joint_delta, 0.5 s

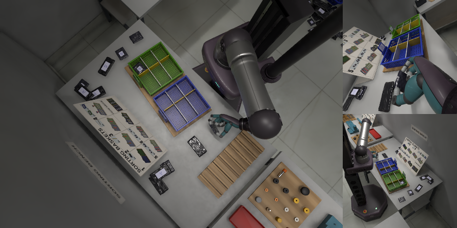R joints -71 71 23 110 -71 86 -91, 241 256 846, 90 13 -42, 8 -99 -15, 30, tips 16 16 109, 16 78 109, 6 45 63, -10 43 56, -22 41 51. Torso joints 733. Base. Camera 473 262 1972, -7 -15 -99, -89 45 0

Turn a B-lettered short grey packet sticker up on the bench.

R402588440470477598586485t500509498i501491498m500500501r500500500l500500500 T501 B500500500
